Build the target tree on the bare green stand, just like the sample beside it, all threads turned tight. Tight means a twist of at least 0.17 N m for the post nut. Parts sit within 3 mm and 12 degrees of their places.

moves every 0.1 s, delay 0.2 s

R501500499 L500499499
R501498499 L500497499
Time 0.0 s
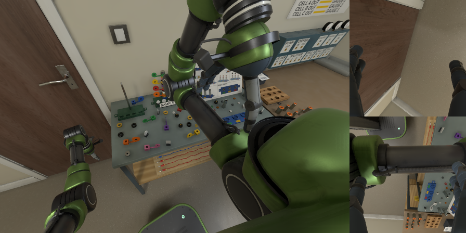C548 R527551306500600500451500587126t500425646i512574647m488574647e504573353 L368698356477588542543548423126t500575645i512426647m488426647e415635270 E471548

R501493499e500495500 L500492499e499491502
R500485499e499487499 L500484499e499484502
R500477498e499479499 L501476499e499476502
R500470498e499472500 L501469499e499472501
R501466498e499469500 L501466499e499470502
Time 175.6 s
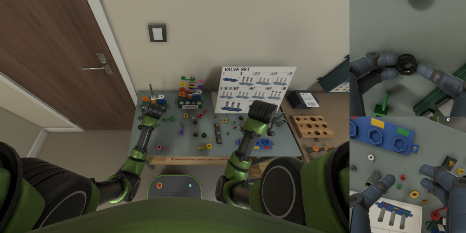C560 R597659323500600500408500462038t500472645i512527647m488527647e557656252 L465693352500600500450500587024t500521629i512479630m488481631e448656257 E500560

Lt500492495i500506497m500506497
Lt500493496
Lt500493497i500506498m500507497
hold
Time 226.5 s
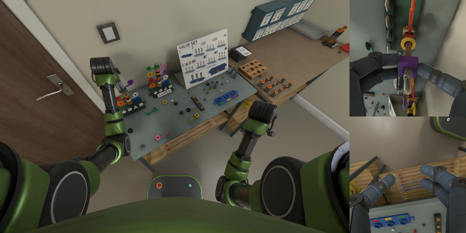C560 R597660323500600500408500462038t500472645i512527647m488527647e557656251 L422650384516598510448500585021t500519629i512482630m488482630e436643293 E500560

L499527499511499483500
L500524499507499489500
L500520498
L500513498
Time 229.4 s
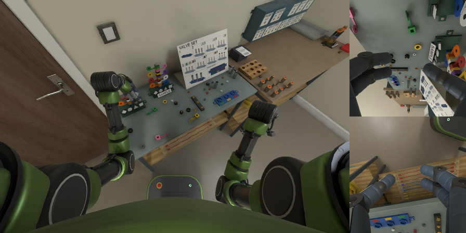C560 R597660323500600500408500462038t500472645i512527647m488527647e557656251 L453643365538592513467500594043t500530630i512470631m488471631e441650278 E500560

L568528500498516509500
L568529503499515509500
L567528506499515510500
L567529509500514510500
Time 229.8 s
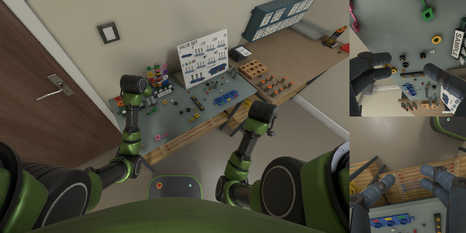C560 R597660323500600500408500462038t500472645i512527647m488527647e557656251 L478654365529596504487500599043t500530630i512470631m488470631e451651276 E500560

L566529511500513510500
L566530513501512511500
L565529514501512511500
L563529513501511512500
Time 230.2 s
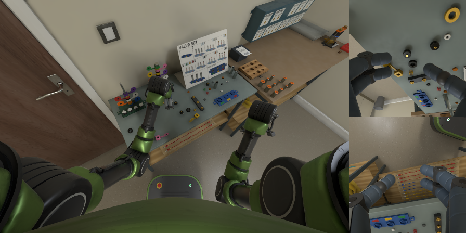C560 R597660323500600500408500462038t500472645i512527647m488527647e557656251 L497662368519598500500500600043t500530630i512470631m488470631e457649279 E500560

L559528512502510512500
L547523509502508510500
L534517507502505508500
L518510503
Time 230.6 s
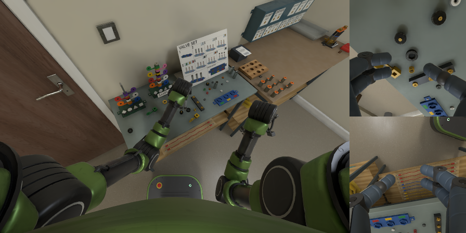C560 R597660323500600500408500462038t500472645i512527647m488527647e557656251 L516672372505600499513501599043t500530630i512470631m488470631e467645285 E500560

L508504501501501502500
hold
hold
hold
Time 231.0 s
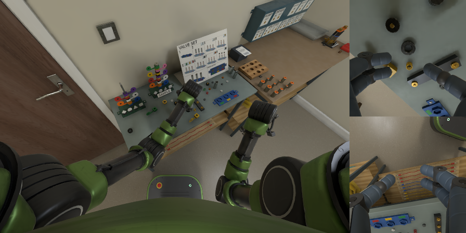C560 R597660323500600500408500462038t500472645i512527647m488527647e557656251 L523676374500600500516500599043t500530630i512470631m488470631e473642287 E500560

hold
hold
L498499499
L497499500
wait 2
L499499499
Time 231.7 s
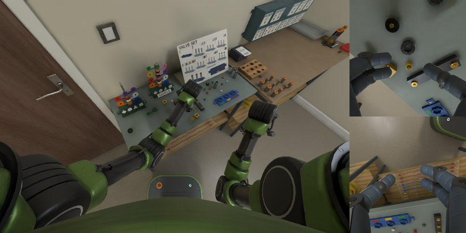C560 R597660323500600500408500462038t500472645i512527647m488527647e557656251 L523676374500600500516500599043t500530630i512470631m488470631e473641287 E500560

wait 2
L499504499
L499509499
L499520499
L499529500
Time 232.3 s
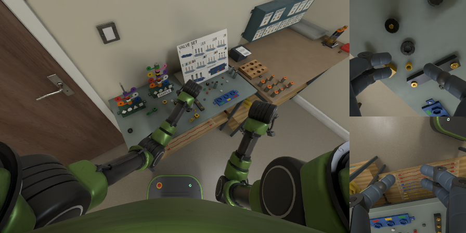C560 R597660323500600500408500462038t500472645i512527647m488527647e557656251 L523676374500600500516500599043t500530630i512470631m488470631e473642287 E500560

L499535499
L499536499
L499530499
L499522499
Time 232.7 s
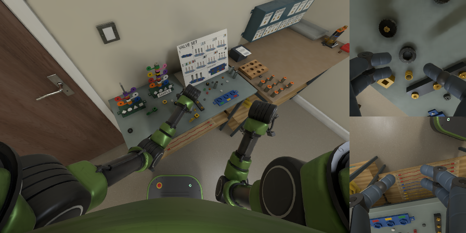C560 R597660323500600500408500462038t500472645i512527647m488527647e557656251 L523685374500600500516500599043t500530630i512470631m488470631e472642286 E500560

L500513499
hold
hold
hold
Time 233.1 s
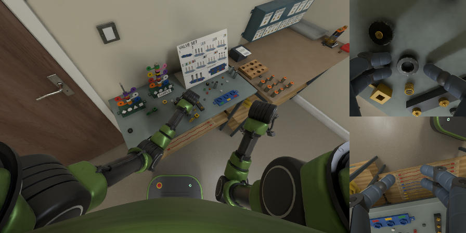C560 R597660323500600500408500462038t500472645i512527647m488527647e557656251 L523693374500600500516500599043t500530630i512470631m488470631e471643285 E500560

Lt500496500i500505500m500505500
Lt500495500
Lt500495500i500505500m500505500
Lt500495500i500505500m500505500
Lt500495500i500505500m500505500
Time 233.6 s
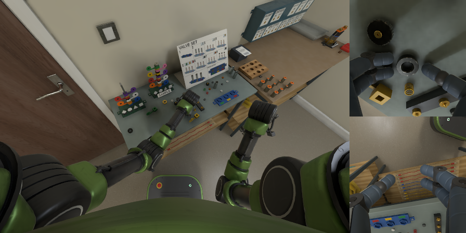C560 R597660323500600500408500462038t500472645i512527647m488527647e557656251 L523693374500600500516500599036t500527630i512474631m488474631e471643285 E500560

Lt500495500i500505500m500505500
Lt500495500i500505500m500505500
Lt500495500i500505500m500505500
Lt500499499i500501499m500501499
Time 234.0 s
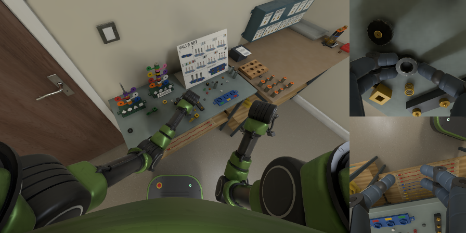C560 R597660323500600500408500462038t500472645i512527647m488527647e557656251 L523693374500600500516500599024t500521629i512479631m488480631e471643285 E500560

Lt500496498i500503498m500503498
Lt500493495i500506496m500505496
Lt500492496m500506497
L499498499t500492496i500507497m500507497
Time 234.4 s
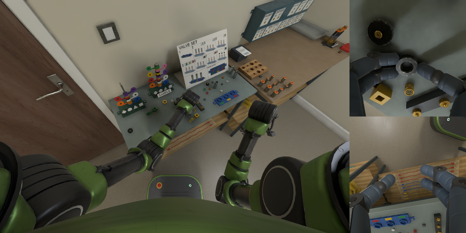C560 R597660323500600500408500462038t500472645i512527647m488527647e557656251 L523693374500600500516500599023t500520629i512480631m488481631e471643285 E500560

L498491499
L495482500
L486468501500498500500
L475457501500496500500
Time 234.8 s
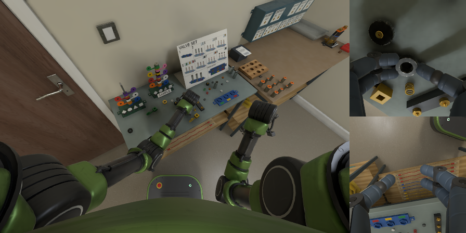C560 R597660323500600500408500462038t500472645i512527647m488527647e557656251 L523692374500600500516500599022t500520628i512480631m488481631e471643285 E500560

L461452502500493500500
L449453503500491500500
L440458503500489500500
L436464503500487500500
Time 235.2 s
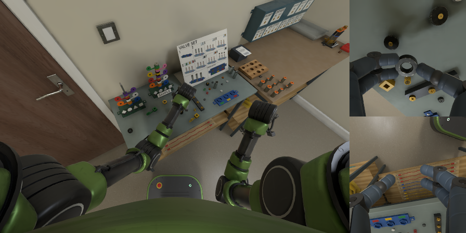C560 R597660323500600500408500462038t500472645i512527647m488527647e557656251 L514679375500600500511500599022t500520628i512480631m488481631e469644285 E500560

L433469504500485500500
L432472504500484500500
L430474504500483500500
L430474504500482501500
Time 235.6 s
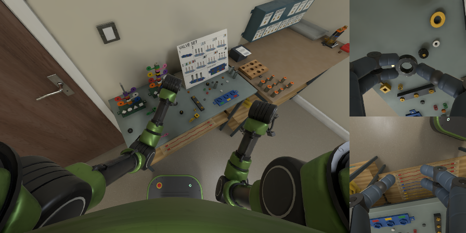C560 R597660323500600500408500462038t500472645i512527647m488527647e557656251 L494667376501600500496500600022t500520628i512480631m488481631e463645285 E500560

L430474505500481501500
L431473505500480501500
L432471506500479500500
L432470506499479500500
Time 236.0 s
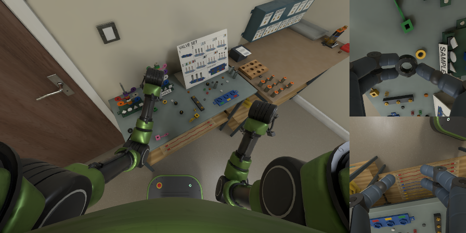C560 R597660323500600500408500462038t500472645i512527647m488527647e557656251 L471659378500600501476499597022t500520628i512480631m488481631e457646287 E500560

L434467506499478500500
L435465507500478501500
L438461508500477501500
L440459508500477501500
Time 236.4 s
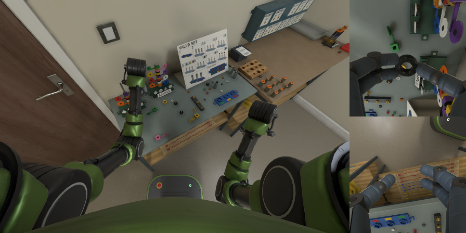C560 R597660323500600500408500462038t500472645i512527647m488527647e557656251 L450649380501600500454501589022t500520628i512480631m488481631e451643293 E500560

L444461508500477500500
L449467508500478500500
L461480506500482500500
L474493504500488501500
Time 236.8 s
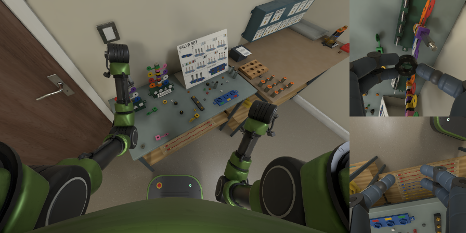C560 R597660323500600500408500462038t500472645i512527647m488527647e557656251 L431637383501600500433500574022t500520628i512480631m488481631e444637302 E500560

L487500501500493501500
L494501500
hold
Lt500494498
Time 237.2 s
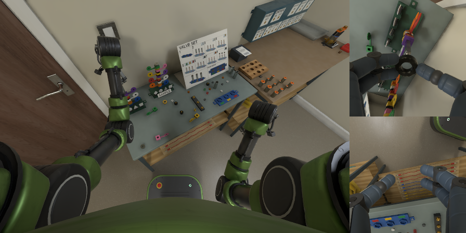C560 R597660322500600500408500462038t500472645i512527647m488527647e557656251 L422634384500600500423500563022t500520628i512480631m488481631e440633307 E500560

hold
hold
hold
hold
